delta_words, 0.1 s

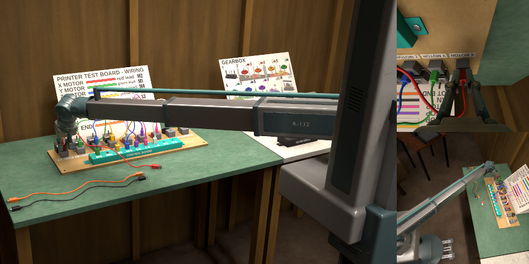R -479 829 1733, -22 87 44, -88 2 -48, 13. Base. Camera 1691, 2 40 92, 100 -4 0

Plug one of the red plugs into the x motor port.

R right 1 up 1 away 1 tipaway 0 open 15 B500500500
